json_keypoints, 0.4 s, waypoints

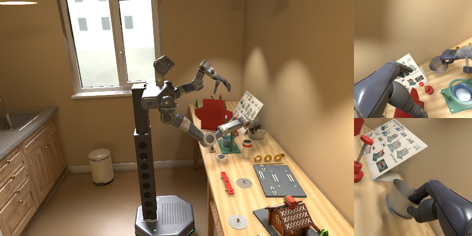R 716 -9 119, 26 25 -93, 66 66 36, 0, tips 15 39 124, 25 52 126, 6 54 126, -10 42 56, -22 42 51. L 498 129 409, 7 -6 -100, -99 -11 -6, 96, tips 15 12 123, 21 -106 124, 4 -106 125, -13 -107 122, -28 -104 102. Base. Camera 93 -1725 942, 3 93 -37, 100 -4 -4
{"right": {"points": [684.7, -39.4, 230.7, 709.3, -15.9, 115.2, 722.5, -2.7, 122.4], "thumb": [14.9, 39.2, 123.7], "index": [24.9, 51.6, 125.5], "middle": [5.7, 53.7, 126.0], "ring": [-10.1, 41.8, 56.2], "little": [-21.9, 41.9, 50.8]}, "left": {"points": [489.9, 136.1, 528.3, 440.5, 122.8, 405.3, 555.6, 135.3, 412.4], "thumb": [15.0, 12.0, 123.1], "index": [21.1, -105.6, 124.2], "middle": [4.0, -106.2, 125.3], "ring": [-12.6, -106.9, 121.5], "little": [-28.2, -104.4, 102.2]}, "base": [0.0, 0.0, 0.000]}

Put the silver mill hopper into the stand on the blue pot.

{"right": {"points": [595.0, -39.9, 314.7, 632.1, -17.1, 202.5, 647.0, -6.9, 211.2], "thumb": [19.2, 72.2, 106.4], "index": [18.5, 33.1, 116.0], "middle": [4.9, 35.1, 114.6], "ring": [-10.5, 41.5, 56.7], "little": [-21.6, 42.1, 50.5]}, "left": {"points": [489.2, 136.0, 528.6, 439.9, 122.7, 405.5, 555.0, 135.2, 412.6]}, "base": [0.0, 0.2, 0.000]}
